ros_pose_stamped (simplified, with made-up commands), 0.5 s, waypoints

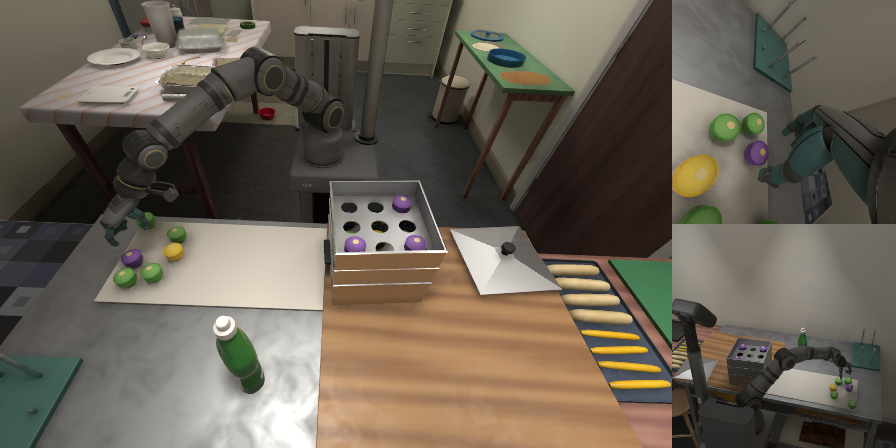R 497 -427 997, -11 -13 -98, 77 -63 -1, 38, tips 13 5 104, 12 73 105, 5 36 62. Base. Camera 959 38 1554, -69 2 -73, -2 100 4
pose: {position: {x: 0.4972, y: -0.4272, z: 0.9974}, orientation: {x: 0.900, y: 0.428, z: -0.080, w: 0.035}}
gripper: {position: 0.0376}
thumb: {thumb_x: 0.0129, thumb_y: 0.0046, thumb_z: 0.1043}
index: {index_x: 0.0125, index_y: 0.0732, index_z: 0.1054}
middle: {middle_x: 0.0053, middle_y: 0.0365, middle_z: 0.0620}
base: {forward: 0.0000, left: 0.0000, turn_left: 0.000}

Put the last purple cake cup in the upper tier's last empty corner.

pose: {position: {x: 0.5024, y: -0.4604, z: 0.9459}, orientation: {x: 0.902, y: 0.423, z: -0.077, w: 0.035}}
gripper: {position: 0.0371}
thumb: {thumb_x: 0.0129, thumb_y: 0.0047, thumb_z: 0.1043}
index: {index_x: 0.0125, index_y: 0.0731, index_z: 0.1054}
middle: {middle_x: 0.0053, middle_y: 0.0365, middle_z: 0.0617}
base: {forward: 0.0000, left: 0.0001, turn_left: 0.000}
